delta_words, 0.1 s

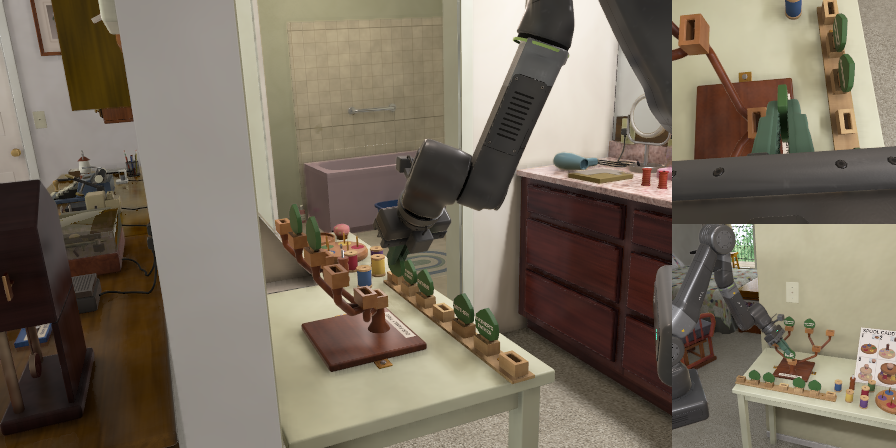R 86 301 893, -21 76 62, 95 0 33, 7. Base. Camera 448, -2 26 97, 100 7 0

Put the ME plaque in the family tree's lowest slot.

R left 4 tipaway 0 close 7 B500500500
